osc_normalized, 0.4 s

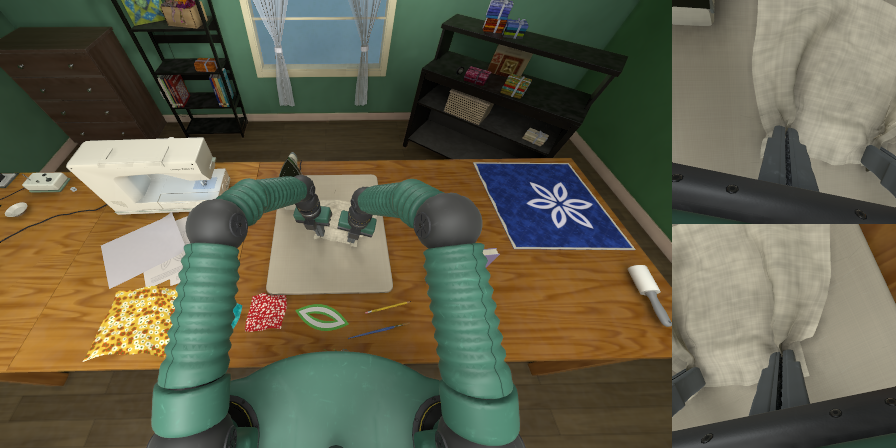R 596 -55 798, 16 8 -98, -23 -97 -12, 2. L 623 54 799, 11 -15 -98, -22 -97 12, 2. Base. Head 0 55. Camera 107 0 1588, 57 0 -82, 0 -100 0

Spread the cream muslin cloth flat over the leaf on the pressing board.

[-0.017, -0.075, -0.005, 0.000, 0.000, 0.000, 0.86, 0.014, 0.071, -0.006, 0.000, 0.001, -0.014, 0.87, 0.000, 0.000, 0.000, 0.000, 0.000]
